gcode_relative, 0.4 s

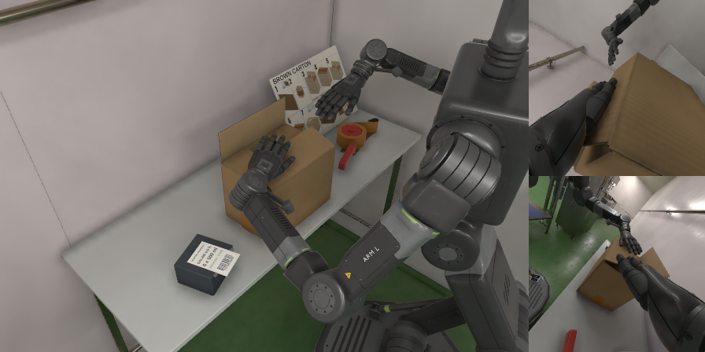R 345 -282 984, 8 25 -96, 28 92 27, 30, tips 56 103 74, 27 143 97, 5 153 102, -18 145 98, -40 123 85. L 460 7 940, 35 -53 -77, 11 84 -53, 29, tips 55 -104 74, 26 -143 98, 4 -153 102, -17 -144 97, -40 -123 85. Base. Camera 40 843 1705, 35 -68 -64, -89 -45 -2

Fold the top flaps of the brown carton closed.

T1 G91 G1 X-12.3 Y48.2 Z-10.3 A-3.7 B0.7 C-1.7 S29.3
T2 G91 G1 X-4.1 Y0.1 Z-13.6 A1.7 B6.8 C2.1 S27.1
T2 M100 (thumb) -1.4 0.2 0.4
T2 M100 (index) 0.9 -2.5 -1.7
